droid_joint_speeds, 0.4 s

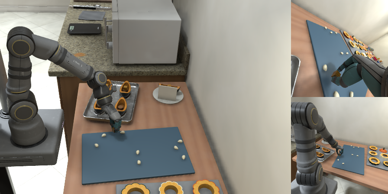R joints -19 2 -7 131 -52 45 105, 415 -18 908, 0 0 -100, 57 -82 0, 5, tips 13 25 104, 13 51 106, 5 36 57. Torso joints 502. Base. Camera 412 -975 1746, 10 81 -58, 99 -9 5

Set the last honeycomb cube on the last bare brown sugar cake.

[-0.14, -0.13, 0.15, -0.09, 0.12, -0.05, -0.47, 1.00, 0.000, 0.000, 0.000, 0.000, 0.000, 0.000, 0.000, 0.000, 0.000, 0.000, 0.000, 0.000, 0.000]
